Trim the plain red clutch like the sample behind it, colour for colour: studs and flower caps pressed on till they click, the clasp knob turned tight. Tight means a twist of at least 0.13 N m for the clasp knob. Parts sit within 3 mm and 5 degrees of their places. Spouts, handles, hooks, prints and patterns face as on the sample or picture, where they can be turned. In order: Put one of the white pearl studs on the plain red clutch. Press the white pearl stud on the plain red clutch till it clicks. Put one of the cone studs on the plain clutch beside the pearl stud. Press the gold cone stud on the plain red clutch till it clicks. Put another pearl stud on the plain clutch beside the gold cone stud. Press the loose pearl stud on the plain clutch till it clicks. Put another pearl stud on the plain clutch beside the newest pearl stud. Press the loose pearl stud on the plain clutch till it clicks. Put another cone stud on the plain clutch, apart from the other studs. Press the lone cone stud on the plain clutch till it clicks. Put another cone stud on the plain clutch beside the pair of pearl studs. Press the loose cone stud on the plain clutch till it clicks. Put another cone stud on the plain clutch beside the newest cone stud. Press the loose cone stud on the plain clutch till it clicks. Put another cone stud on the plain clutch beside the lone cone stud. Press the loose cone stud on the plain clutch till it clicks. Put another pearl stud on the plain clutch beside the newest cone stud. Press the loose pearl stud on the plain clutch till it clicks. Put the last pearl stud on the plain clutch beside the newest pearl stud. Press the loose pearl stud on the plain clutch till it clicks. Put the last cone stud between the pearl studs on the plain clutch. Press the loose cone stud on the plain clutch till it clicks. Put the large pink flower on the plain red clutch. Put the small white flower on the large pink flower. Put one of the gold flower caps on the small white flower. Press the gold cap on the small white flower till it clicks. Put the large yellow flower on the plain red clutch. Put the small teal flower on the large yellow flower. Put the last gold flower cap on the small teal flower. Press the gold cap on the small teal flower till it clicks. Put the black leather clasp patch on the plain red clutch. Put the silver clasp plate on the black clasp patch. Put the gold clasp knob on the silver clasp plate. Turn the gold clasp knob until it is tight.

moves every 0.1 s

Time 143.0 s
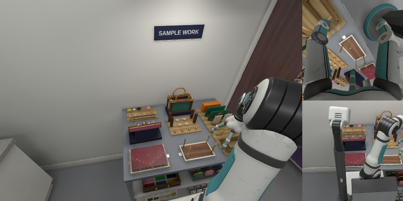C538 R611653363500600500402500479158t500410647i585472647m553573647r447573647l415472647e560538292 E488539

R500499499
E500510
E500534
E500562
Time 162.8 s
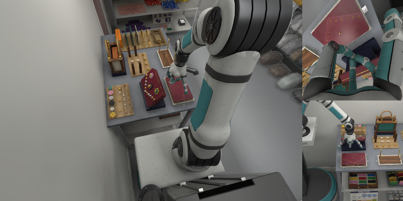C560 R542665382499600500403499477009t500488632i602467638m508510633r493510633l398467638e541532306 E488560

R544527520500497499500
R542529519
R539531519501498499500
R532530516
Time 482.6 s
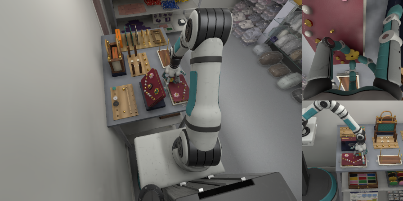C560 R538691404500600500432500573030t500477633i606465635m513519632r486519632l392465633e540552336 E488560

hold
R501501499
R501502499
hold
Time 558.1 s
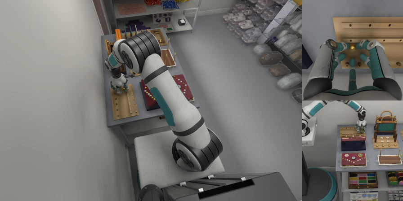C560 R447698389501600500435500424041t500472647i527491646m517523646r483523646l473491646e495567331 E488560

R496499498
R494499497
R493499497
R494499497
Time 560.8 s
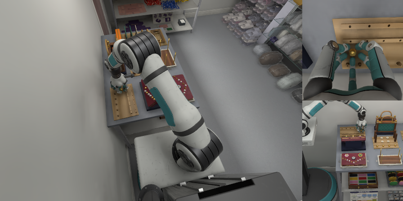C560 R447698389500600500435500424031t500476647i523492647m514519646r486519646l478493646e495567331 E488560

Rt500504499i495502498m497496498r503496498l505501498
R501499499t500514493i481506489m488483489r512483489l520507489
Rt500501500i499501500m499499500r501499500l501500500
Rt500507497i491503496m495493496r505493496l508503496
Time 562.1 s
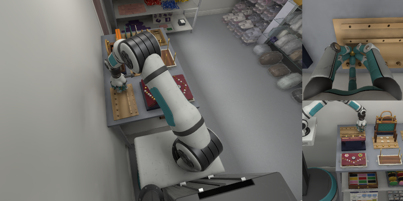C560 R447698390500600500435500424015t500483645i515495644m509512644r491512643l486495643e495567331 E488560

R501496499t500499500i500501500r500499500l500500501
R501494499i501500500r500500499
Rt500500501i501500500r499500500
Rt500498501i502499501m502502501r499502501l498500501
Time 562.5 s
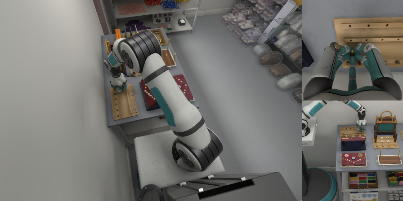C560 R447696389500600500435500424015t500483645i515495644m508512644r491512643l485495644e495566330 E488560

R501502499t500498501i503499502m503503502r498503503l497499502
R501503500t500497501i503499502m503504502r498504503l496499502
R501503500i503499502m502503502r498503502
Rl498499501
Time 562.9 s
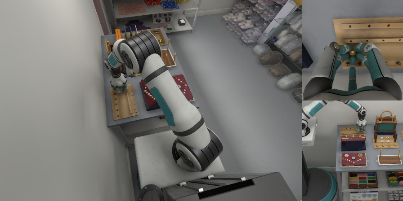C560 R447698389501600500435500424023t500480646i518494646m511515646r489515646l482494646e495567331 E488560

R501500499
Rl499500500
Rr500501500l499500500
Rm500501500
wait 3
R502499499t500501500i499500500m499499500r500499500l501500500
Rt500504500i496501500m498496500r502496500l504501500
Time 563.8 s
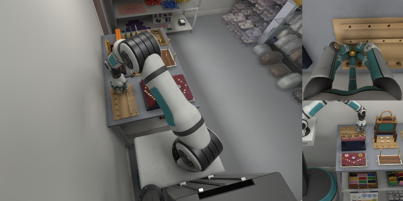C560 R447698389500600500435500424024t500480646i519494647m511516646r488516646l481494646e495567331 E488560

R501499500t500504500
Rt500504500i495502500m497496500r503496500l504502500
Rt500505500i495502500m497496500r503496500l505502500
Rt500501499i499501499m499499499r501499499l501500499
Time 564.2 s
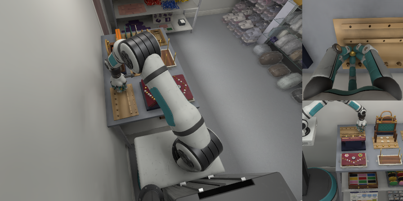C560 R447698390500600500435500424017t500484647i515495648m510513648r490514648l484495647e495567331 E488560

Rt500503497i495502496m496495496r504495496l506501496
Rt500506496i490503494m494491494r506491494l510503494
hold
R501499499m494492495r506493495l509503495
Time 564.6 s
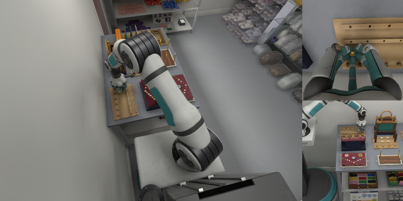C560 R447698390500600500435500424015t500484646i515495646m509512646r491512646l485495646e495567331 E488560

Ri491503495
hold
Rr505493496
hold
R501497499
R501495499
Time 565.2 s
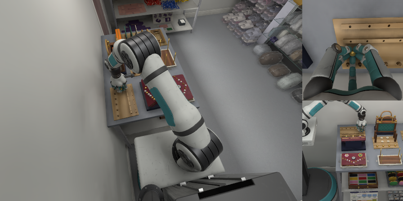C560 R447698389500600500435500424015t500484646i514495646m509512646r491513646l485495646e495567331 E488560

R501493499
R502491499
R503484499500499501500
R506476499500498501500
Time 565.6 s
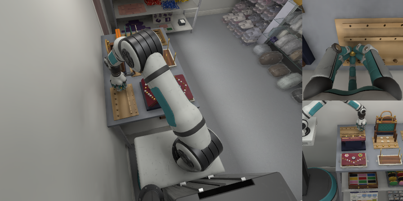C560 R448693389500600500436500423015t500484646i514495646m509512646r491513646l485495646e496564329 E488560

R514465498500497500500
R522458497500497500500
R531456497500497500500
R537459497500496500500
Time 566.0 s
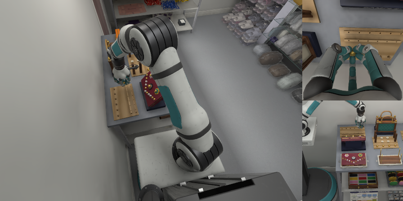C560 R458676389499600500440500420015t500484646i514495646m509512646r491513646l485495646e504552324 E488560

R541463497500495499500
R543466497500496499500
R546469498500496500500
R548471500500496500500
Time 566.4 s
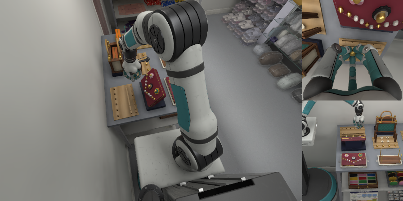C560 R476662388499600501445500416015t500484646i514495646m509512646r491513646l485495646e516541316 E488560

R550475501499496499500
R551480501499496499500
R553485502500496500500
R554489502500496500500
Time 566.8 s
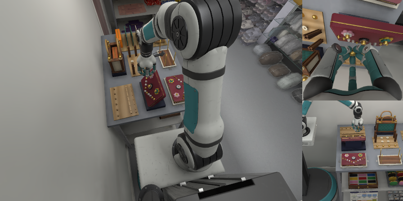C560 R498655389499600500450500413015t500484646i514495646m509512646r491513646l485495646e527535310 E488560

R555494502500496499500
R555499502500496499500
R554504502500496499500
R554508501500496500500t500506497r505492495l508502496
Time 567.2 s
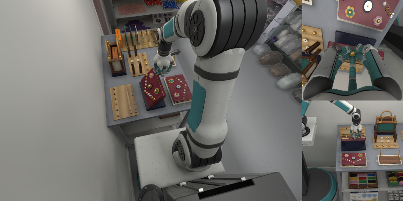C560 R520655391500600500456500410015t500484646i514495646m509512646r491513646l485495646e534533309 E488560

R554512500500496500500
R553516500500496499500
R549522500500496499500
R544527499500496499500
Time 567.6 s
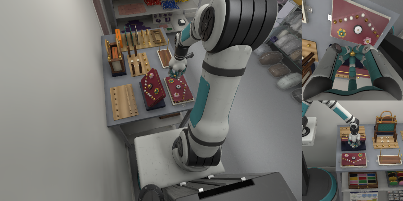C560 R542663391500600499461499408015t500484646i514495646m509512646r490512646l485495646e541534312 E488560

R534529499501496500500
R523528498
R513521498
R505513499500499499500
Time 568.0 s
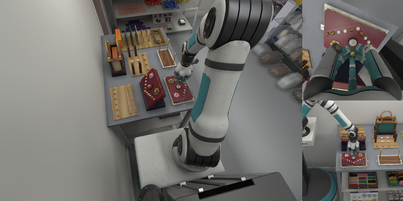C560 R551674390499600500464500407015t500484646i514495646m509512646r490512646l485495646e545538319 E488560

R501506499
R500502499
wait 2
R500499500
hold
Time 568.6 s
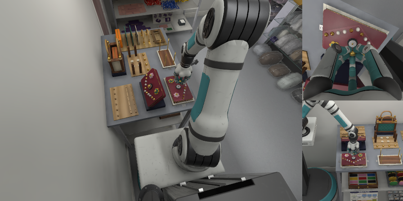C560 R551675391500600500464500407015t500484646i514495646m509512646r490512646l485495646e545539320 E488560

hold
hold
R501499499
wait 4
Ri491502495m495492495r505493495
R500500499
hold
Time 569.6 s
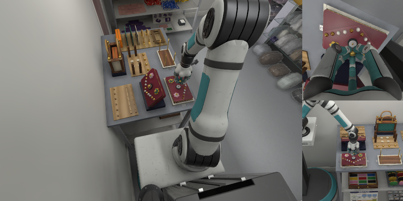C560 R551676391500600500464500407015t500484646i514495646m509512646r491512646l485495646e545539320 E488560

hold
hold
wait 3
R500505499
R500511499
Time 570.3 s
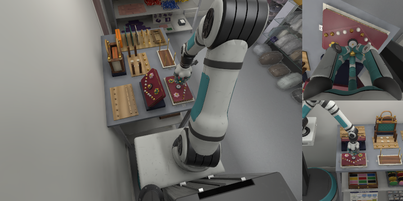C560 R550677391500600500464500407015t500484646i514495646m509512646r491512646l485495646e545540321 E488560

R500516498
R501517498
R501515499
R501512499
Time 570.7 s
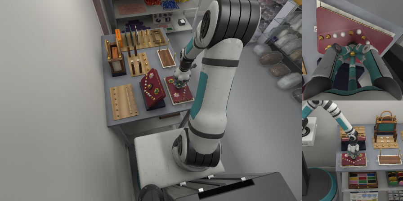C560 R550684390500600500464500407015t500484646i514495646m509512646r491512646l485495646e546543325 E488560

R500507499
R500504499
hold
R501500499
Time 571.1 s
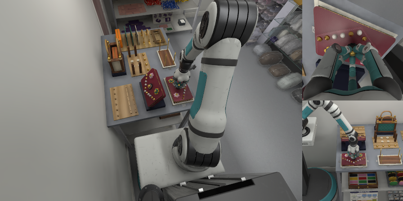C560 R550686390500600500464500407015t500484646i514495646m509512646r491512646l485495646e546544327 E488560

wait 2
R500500500
R500501500t500507496m495493495r505494496
R500502500
R501502499
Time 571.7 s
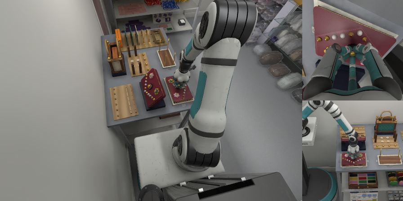C560 R550687391500600500464500407015t500484646i514495646m509512646r491512646l485495646e546544327 E488560

hold
hold
hold
hold
R500500499500504500500
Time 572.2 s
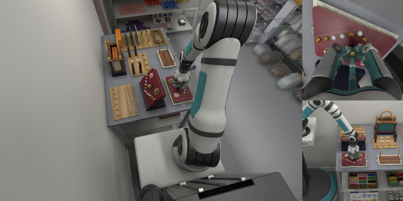C560 R551687390500600500464500407015t500484646i514495646m509512646r491513646l485495646e546545327 E488560

R500500499500522500500m495493496r504493496l509501495
R500500499500542500500
R501500499500552500500
R501500499500553500500
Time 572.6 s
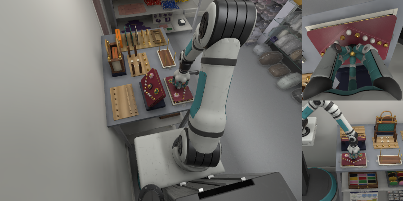C560 R550687391500600500417500444015t500485646i514494646m510512646r491513646l485495646e546545328 E488560

R501500499500553500500
R500500499500553500500
R500500499500554500500
R501500499500554500500
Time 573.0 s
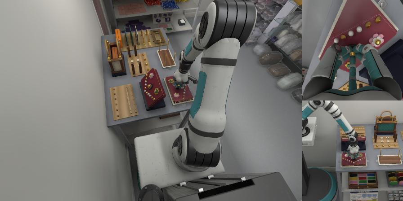C560 R550687391500600500402500519015t500484646i514494646m510512646r491513646l485495646e546545328 E488560

R501499499500553500500t500506497i492504495m494493495
R501499499500553500500
R501500499500554500500
R501500499500554500500
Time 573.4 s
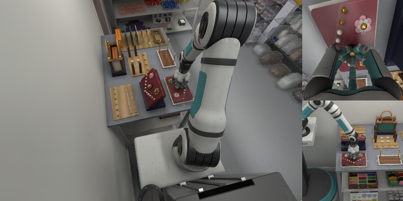C560 R551687390500600500444500583015t500484646i514495646m509512646r491513646l485495646e546545328 E488560

R501499499500553500500
R501499499500553500500
R501500499500554500500
R500500499501554500500
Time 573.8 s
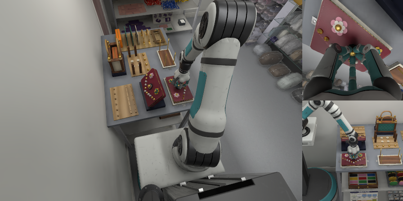C560 R551687390500600500519500598015t500484646i514495646m509512646r491513646l485495646e546545328 E488560

R500499499501553500500
R501499499500553501500
R501499499500554501500
R500499499500554500500
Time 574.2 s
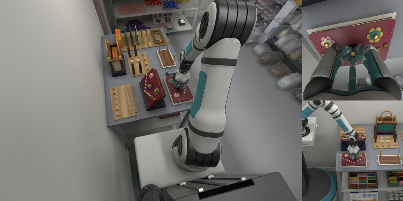C560 R551687390500600500583500556015t500484646i514495646m509512646r491512646l485495646e546545327 E488560

R500499499500553500500
R500499499500553500500
R501499499500554500500
R501499499500554500500
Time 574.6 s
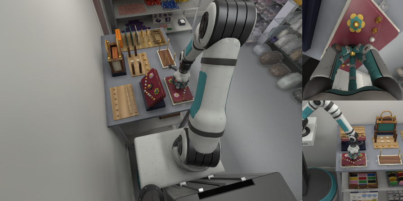C560 R551687390500600500598500480015t500484646i514495646m509512646r491512646l485495646e546545328 E488560

R500499499500553500500
R500499499500553500500
R500499499500554500500
R500499500500554500500
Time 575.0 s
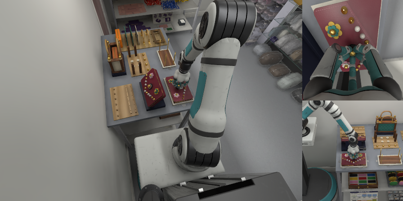C560 R550687390500600500555500417015t500484646i514495646m509512646r491512646l485495646e546545328 E488560

R500499500500553500500
R500499499501540500500
R501499499501519500500
hold
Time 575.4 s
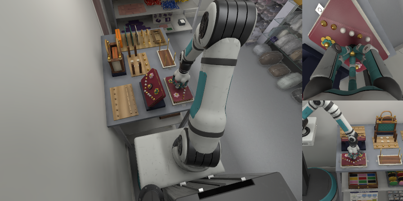C560 R550688390500600500512500401015t500484646i514495646m509512646r490512646l485495646e546544328 E488560

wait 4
Rt500503498i496501498m498496498r502496498l505501498
Rt500501500i499500500m500499500r501500500l501500500
Rt500499500i501500500m500501500r500501500l499500500
Rm500501500r500501500
Rt500499499i501500499m500501499r499501499l499500499
Rm501501499l499499499
Rt500499500
Ri501500500
hold
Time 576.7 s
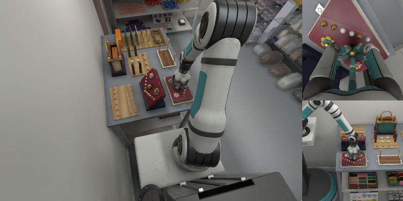C560 R551687391500600500513500401020t500482646i516495646m511515645r489514645l483494645e546544327 E488560

R500499499i502499501m501501501r500501501
R500499499500488500500t500499501l499500501
R500499499500467500500m501501501r499501501
R500499499500452500500l499500501
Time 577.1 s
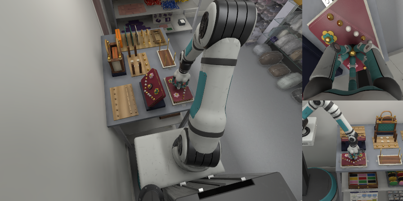C560 R550687390500600500543500410022t500481647i518494646m511515646r489515646l482494646e546544327 E488560

R500499499500447500500t500499500i501500500
R501499499500447500500r500501500
R501499500500447500500
R500499500500446500500
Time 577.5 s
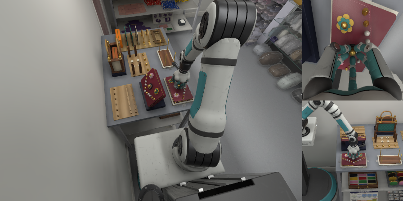C560 R550687391500600500594500466023t500480647i519494646m511515646r488516646l481493647e546545328 E488560

R500499499500446500500
R501499499500447500500
R501499499500447500500
R500499499500446500500
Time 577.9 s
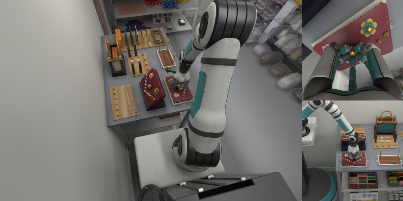C560 R550687390500600500590500543023t500480647i519494646m511515646r488516646l481494647e546545328 E488560

R500499499500446500500
R501499499500446500500
R501500499500446500500
R500500499500447501500
